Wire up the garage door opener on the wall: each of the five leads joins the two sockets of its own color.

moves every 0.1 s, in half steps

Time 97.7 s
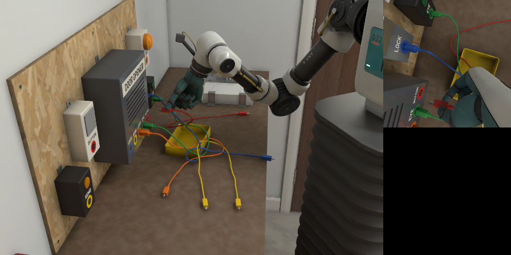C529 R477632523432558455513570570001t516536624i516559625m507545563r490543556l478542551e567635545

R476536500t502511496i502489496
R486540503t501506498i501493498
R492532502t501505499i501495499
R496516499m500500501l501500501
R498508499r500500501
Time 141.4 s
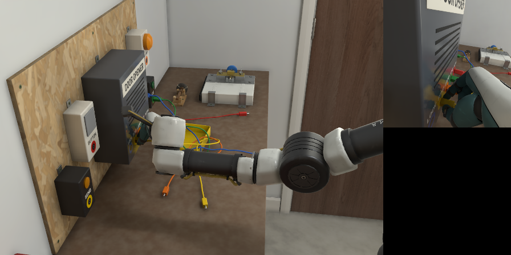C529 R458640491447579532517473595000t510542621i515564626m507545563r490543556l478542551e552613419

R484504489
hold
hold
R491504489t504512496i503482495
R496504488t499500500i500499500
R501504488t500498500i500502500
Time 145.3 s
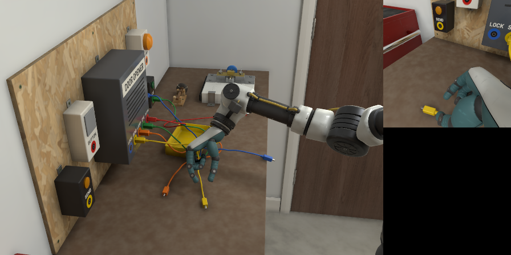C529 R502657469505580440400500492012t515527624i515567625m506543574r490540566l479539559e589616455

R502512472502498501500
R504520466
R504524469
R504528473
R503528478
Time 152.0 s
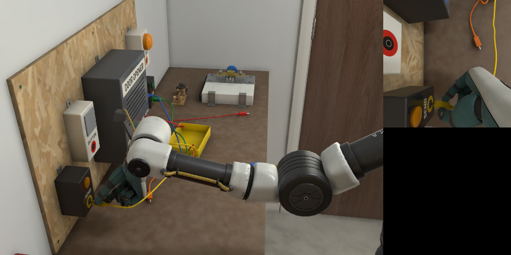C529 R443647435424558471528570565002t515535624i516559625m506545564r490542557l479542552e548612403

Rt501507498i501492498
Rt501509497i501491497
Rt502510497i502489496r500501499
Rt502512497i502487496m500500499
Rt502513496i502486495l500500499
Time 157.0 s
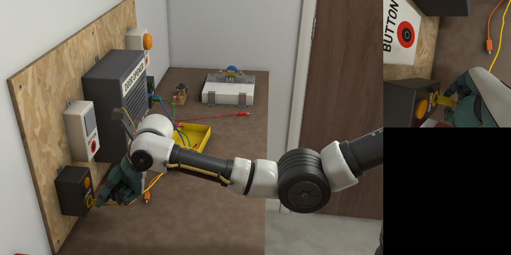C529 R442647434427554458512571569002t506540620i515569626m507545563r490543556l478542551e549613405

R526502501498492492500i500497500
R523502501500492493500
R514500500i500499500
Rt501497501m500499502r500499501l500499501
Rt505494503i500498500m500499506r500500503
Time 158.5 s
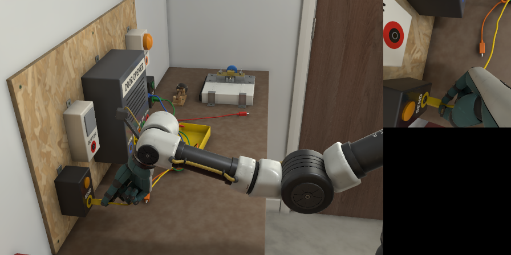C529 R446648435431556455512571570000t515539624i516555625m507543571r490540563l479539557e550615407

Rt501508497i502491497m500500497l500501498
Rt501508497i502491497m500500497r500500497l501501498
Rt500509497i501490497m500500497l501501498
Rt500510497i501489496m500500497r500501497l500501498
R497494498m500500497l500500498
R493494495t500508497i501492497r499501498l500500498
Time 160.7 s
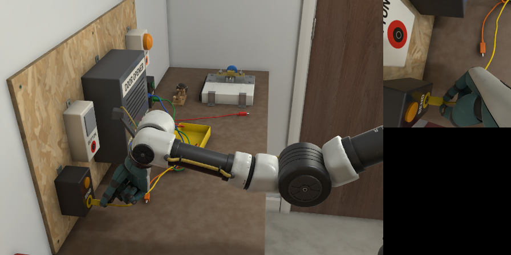C529 R445648434432558455514571569000t514541623i515560626m507544568r490541560l479540555e548611407

R474486489i501493498l500499502
R474486489m499500502r500500502
R474486489t500497501i501495499m499500502r500500502l500500502
R474486489i501494499m500500502r500500502
Ri501492498m500500502r500500502l500500502
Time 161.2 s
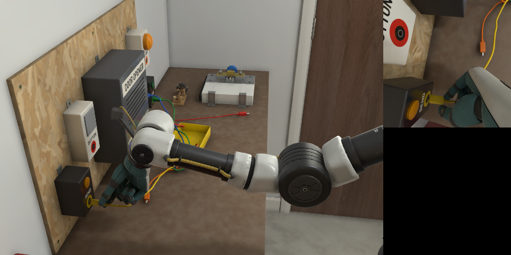C529 R445647434432558455515570569000t515539624i515563627m506544571r490541564l478539558e547611406

Ri502489497m500500502r500500502
Ri502488497m500500502
R496500499500500500500i502487497m500500502l501500501
Ri502486497r500500501
Ri502487496
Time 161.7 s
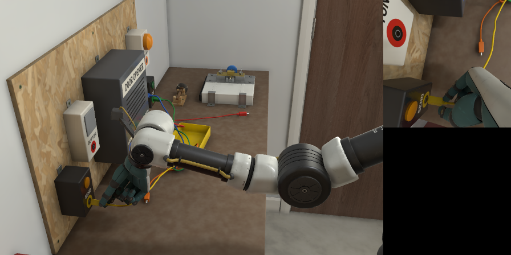C529 R445648434433559456516570569000t515538624i516557626m506544574r490541566l479539559e548612407

Ri502490497
hold
hold
R491488496
R491484496
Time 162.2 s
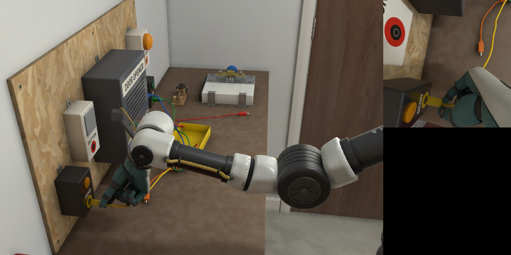C529 R445648434433559455516570569000t515537625i516555626m506544574r490541566l479539559e548612407

R489482495t500501500i501493497
R488482496
hold
R487486498
R485488497
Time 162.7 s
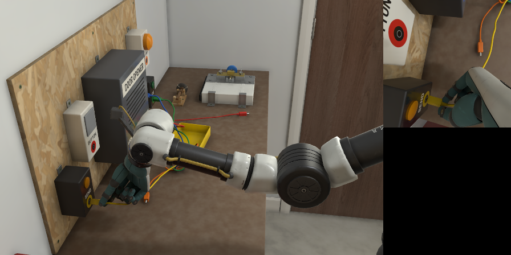C529 R445647434433559455516570569000t515538625i516555625m506544574r490541566l479539559e547611407

Ri501493498
hold
hold
R482490497i501494498
R480490498
R480488498
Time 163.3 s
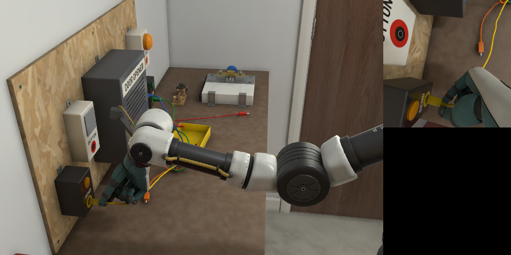C529 R444647434433559455516570569000t515538625i516555625m506544574r490541566l479539559e547610407

R481490499
R481488499
R480488498
hold
hold
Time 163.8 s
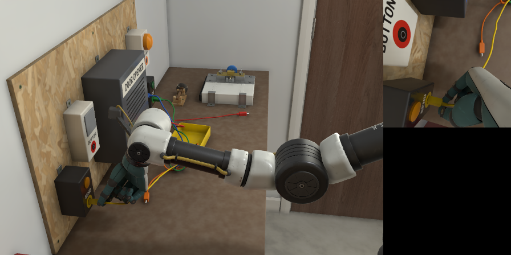C529 R444647434434560455516570569000t515538625i516556625m506544574r490541566l479539559e546609407

R485488497t500494500i500500499
R492488494t500488500i500506499
R496490495t500490500i500507499
R503492499t500495500i500506499
R521486512i500505500
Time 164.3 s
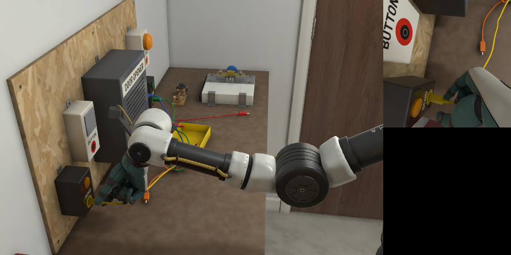C529 R444646433433559455515571569011t515527625i515562624m506544574r490541566l479539559e547611406

R539478524502496501500i500505500
R554476537509482501500i500503501
R558480543518464503500i499500501
R552488548525446503500
R543492547530436502500
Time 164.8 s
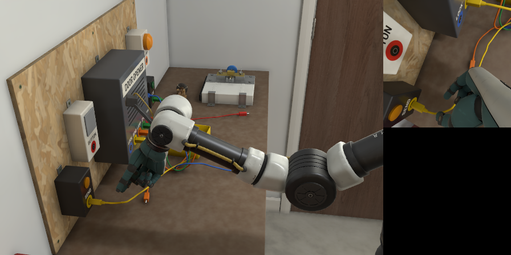C529 R456643442442563448498563578013t515527625i515567625m506544574r490541566l479539559e555619414

R535496544534432504500
R533500540535432505500
R531502536537432503500
R531504533538434504500
R527504531540434506500
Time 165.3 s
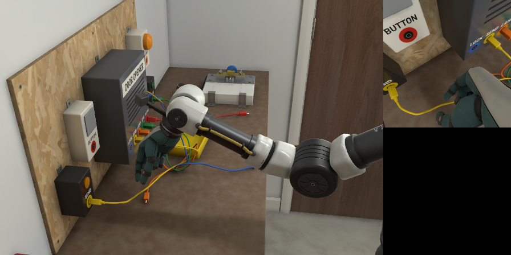C529 R465644453473579444450538578013t515527625i515566625m506544574r490541566l479539559e560620425

R526506530540434506500
R522506528540434506500
R523508526540436506500
R523512523541436507500
R523512523544436506500
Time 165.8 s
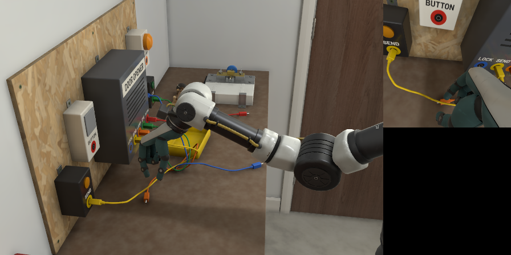C529 R471648461494594466413512547013t515527625i515566625m506544574r490541566l479539559e564620430

R522516520544436506500
R522518518544440506500
R518526512537448506500
R513532509528458505500
R507542505518476503500
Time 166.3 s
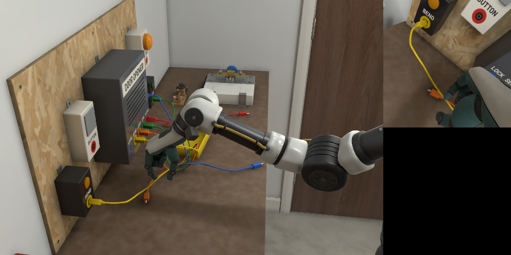C529 R475654467499600497400499504013t515527625i515566625m506544574r490541566l479539559e569623432

R497548501
R485540497
R473524496
R461506497
R453500497
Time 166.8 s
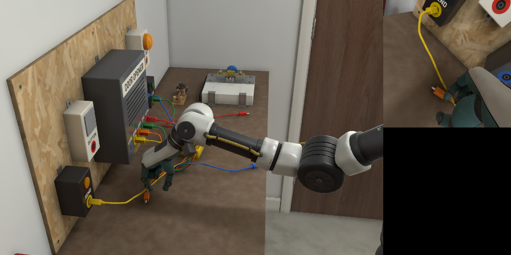C529 R471663467499600500400499500013t515527625i515566625m506544574r490541566l479539559e564621430

R456494497
R465494498
R478494497
R489494498
R497496498
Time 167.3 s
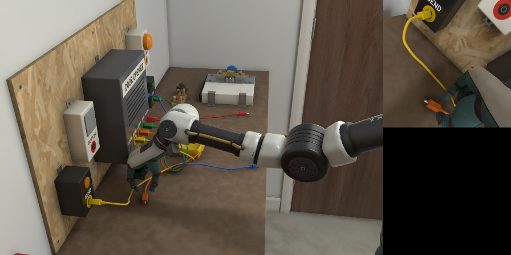C529 R463663467499600500400499500012t515527625i515566625m506544574r490541566l479539559e556613428

hold
hold
hold
hold
hold
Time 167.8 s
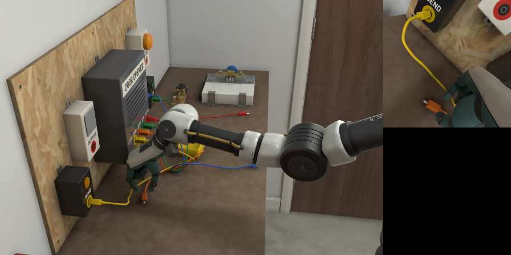C529 R462663467498600500400498500012t515527625i515566625m506544574r490541566l479539559e555612428

hold
hold
hold
hold
Ri500500501
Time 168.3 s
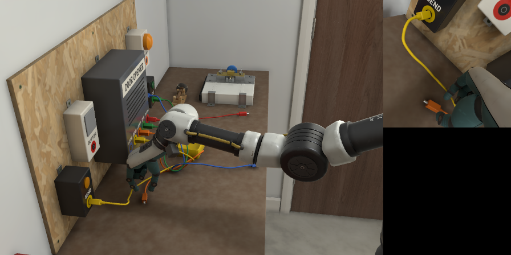C529 R462663467498600500400498500012t515527625i515566625m506544574r490541566l479539559e555612428

hold
hold
hold
hold
Ri500500499
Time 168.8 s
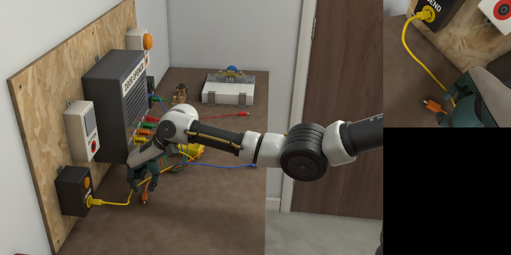C529 R462663467498600500400498500012t515527625i515566626m506544574r490541566l479539559e555612428

hold
hold
Ri500502500
hold
hold
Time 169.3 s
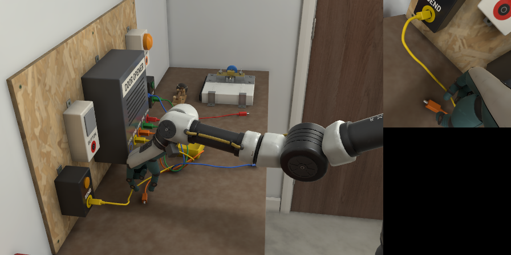C529 R462663467498600500400498500012t515527625i515566625m506544574r490541566l479539559e555612428

hold
hold
hold
hold
hold
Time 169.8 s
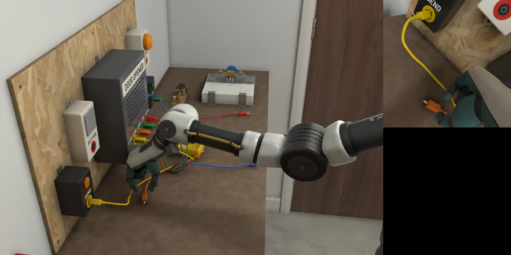C529 R462663467498600500400498500013t515527625i515566625m506544574r490541566l479539559e555612428

hold
hold
hold
hold
Ri499501500
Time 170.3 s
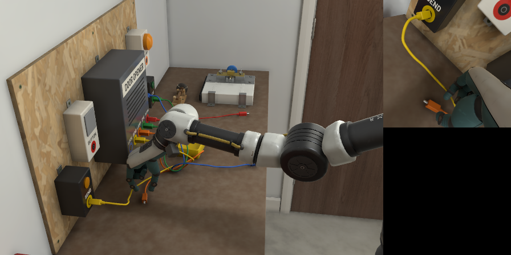C529 R462663467498600500400498500013t515527625i515566625m506544574r490541566l479539559e555612428

hold
hold
hold
hold
hold
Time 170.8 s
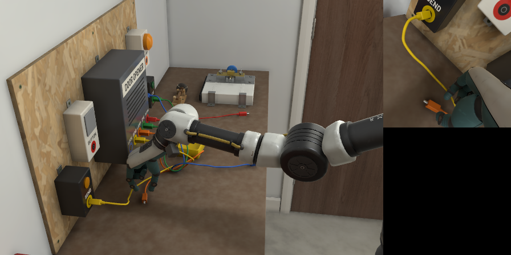C529 R462663467498600500400498500013t515527625i515566625m506544574r490541566l479539559e555612428

Ri500500501
hold
hold
hold
hold
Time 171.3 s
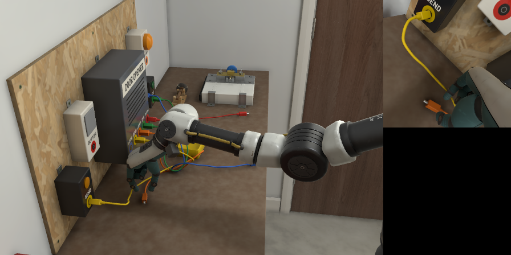C529 R462663467498600500400498500013t515527625i515566626m506544574r490541566l479539559e555612428

hold
Ri500500499
hold
hold
R503494495500498500500
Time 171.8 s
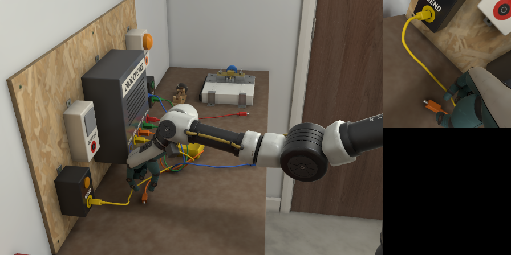C529 R462663467498600500400498500012t515527625i515565625m506544574r490541566l479539559e555612428

R503494492
R503498492499496497500
R504504491499496497500
R503508492501496498500
R503512492500496500500
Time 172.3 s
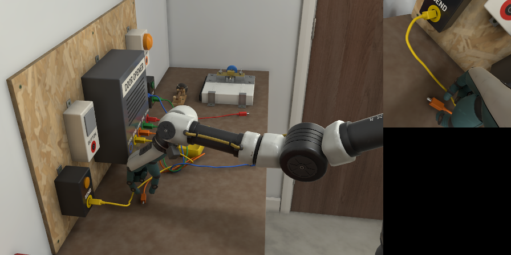C529 R463665466500600500400500497012t515527625i515565625m506544574r490541566l479539559e555612428

R503514495
R502514497i499502501
R502510497
R501506496
hold
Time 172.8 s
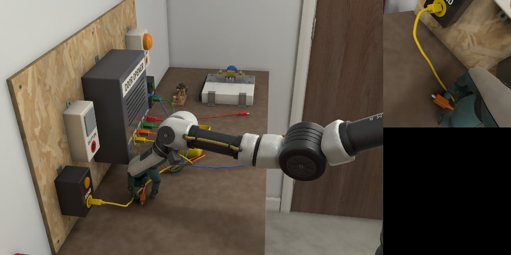C529 R463668466500600500400500496013t515527625i515567626m506544574r490541566l479539559e555611427

hold
hold
Ri500500499
hold
R504498498
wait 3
Rt500506500i500497501
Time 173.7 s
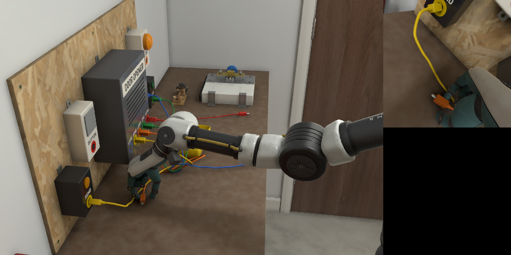C529 R463668466500600500400500496012t515528625i515566625m506544574r490541566l479539559e555611427

hold
Ri500496500
Rt500506500i501493500
Rt500505500
Rt500505500i501493500
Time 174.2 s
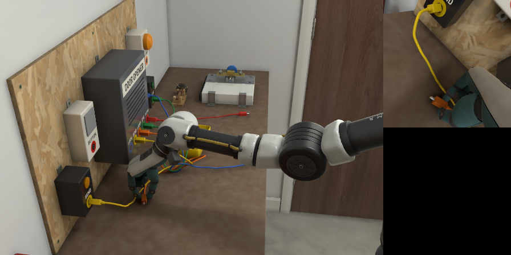C529 R463668466499600500400499496002t515535625i515561626m506544574r490541566l479539559e555611428

Rt501504499i501494499
Rt501510497i502489497m500500498r500500498l500500499
Rt501515495i502484495m500500497r500500497l500500497
Rt501515495m500500497
Rm500500497r500500497l501500497
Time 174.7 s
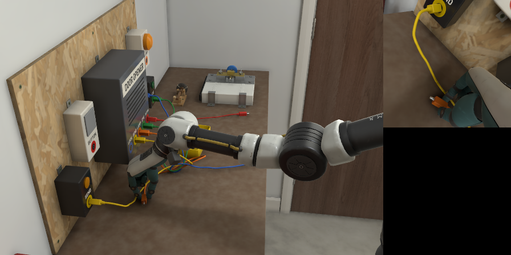C529 R463668466499600500400499496000t515536625i515559627m506544572r490541563l479539557e555611428

Rm500500497r500500497
Ri503484494m500500497r500500497l501501498
Rm500500497r500500497l500500498
hold
R505498496m500500497r500501497l500500498
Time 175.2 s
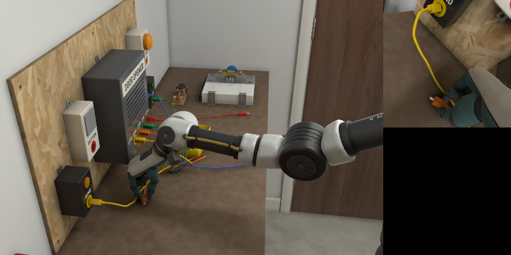C529 R463668466499600500400499496000t515536625i516559626m506544567r490540559l479540554e555611428

R513494495501498498500
R523490491501496498500m500500497l500501498
R537488489500494500500i502485495m500500497r499501498
R546488486500492500500
R561490479500488500500
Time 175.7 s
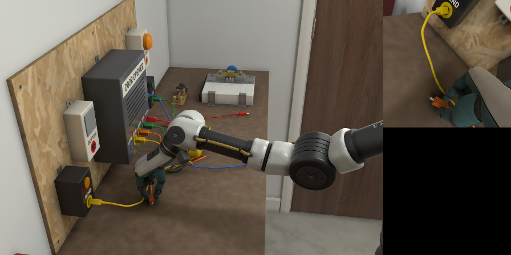C529 R469667464500600500400500492000t515536625i516559626m507544563r490542556l479541551e562619428

R570490473500486500500m500501499r500501499l500501499
R578492464500484500500
R580494458500484500500
R576496453498484499500
R575496452498484499500
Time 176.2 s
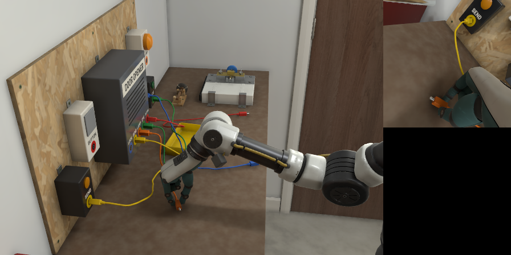C529 R487666455500600501402500480001t514536625i516559626m507545562r490543555l478542550e582632430

R563498454498486499500
R553502459498488499500
R538504466498492499500
R527506475500494500500
R515506486
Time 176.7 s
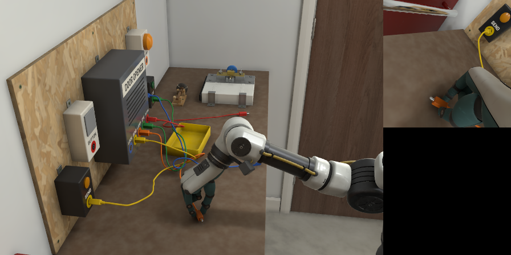C529 R499667447500600500404500471001t514536625i516559626m507545562r490543555l478542550e594637430

R506504495
R501500498
hold
hold
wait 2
Rt501507498i501492498
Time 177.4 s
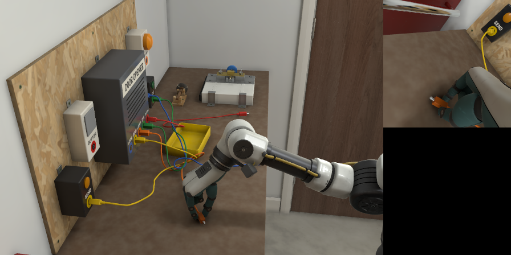C529 R500668446500600500405500470001t514536625i516559626m507545562r490543555l478542550e595637430

Rt499500500i500499500
Rt500498500i500502500
Rt500496500i499504500
Rt501491499i499509499m500500502r500499502l500499501
Ri500507499m500497504r500498506l501498505
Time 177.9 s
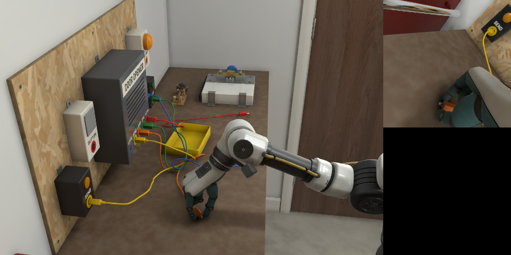C529 R500668446500600500405500470011t515530625i515566626m507545563r490542557l478541551e595637430

Rt501495500i500503499m500499505r500499504l500499504
Rt500499500m500499507r500499503l501498504
Rt500501500i500498500m500500506r500499505l501499504
Rm500501504
Rm500500502r500500504l500501503
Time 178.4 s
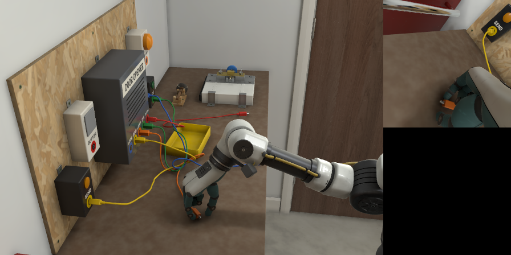C529 R500668446500600500405500470013t515527624i515566626m507544572r490540564l479539558e595637430

R501490498m499500502l500500501
R501480498l500500501
R499468497m500500502
R507458497
R518450498
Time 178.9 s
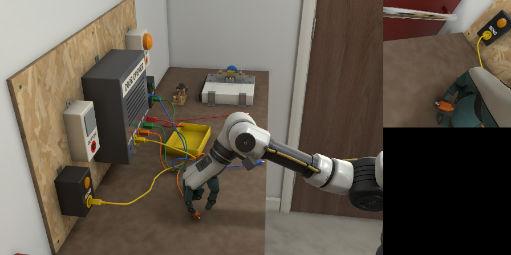C529 R500662446500600500405500470012t515527624i515566626m507543574r490540566l479539559e595637431

R543450501499496497500
R569458502497488491500
R594468504495478482500
R610476506493470478500
R618486509491464474500
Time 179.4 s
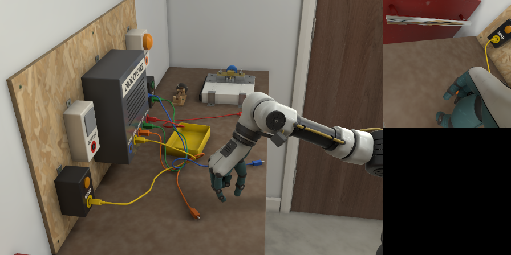C529 R521654447511599498411509455012t515527624i515566626m507543574r490540566l479539559e609628449

R621494511486460471500
R621500515482456470500
R621504518477454470500
R619508524473454469500
R619512529467452470500
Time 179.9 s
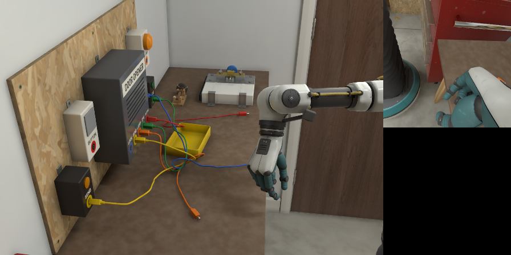C529 R552655452538592491438518424012t515527624i515566626m507543574r490540566l479539559e625600470

R617512532462454474500
R615510531460458477500
R606504529465468481500
R591500524473476486500
R563496514483486493500
